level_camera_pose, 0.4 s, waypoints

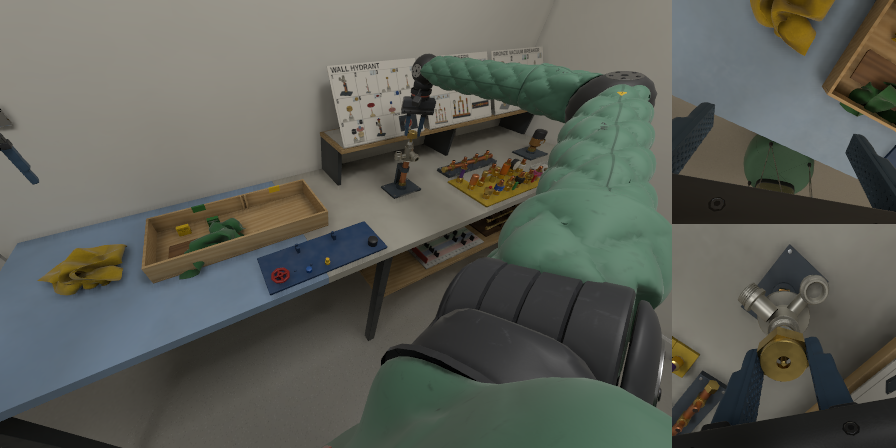R 295 371 952, 0 100 0, -99 0 16, 35. L -654 263 397, 0 100 0, 74 0 67, 110. Head -42 41. Camera 1409, 0 66 75, 100 0 0
R574593488500600500401500516035 L337566349500600500574500567110 E500500

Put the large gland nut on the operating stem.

R574600488500600500401500516025
